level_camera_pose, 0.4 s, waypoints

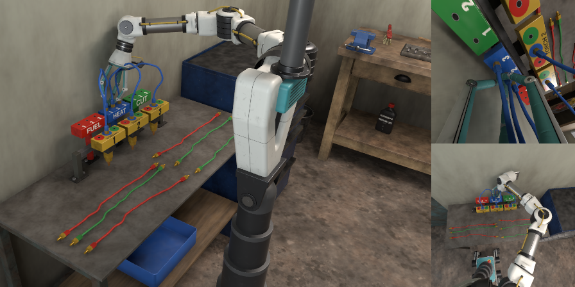R -341 746 1432, -24 93 -28, -4 -30 -95, 4, tips 0 1 198, 4 -15 196, -3 9 201. Base. Camera 929, 4 53 85, 100 -8 0
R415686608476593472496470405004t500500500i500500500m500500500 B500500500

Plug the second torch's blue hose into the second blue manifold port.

R415685607476593472496470405004t500490501i503519504m497496498
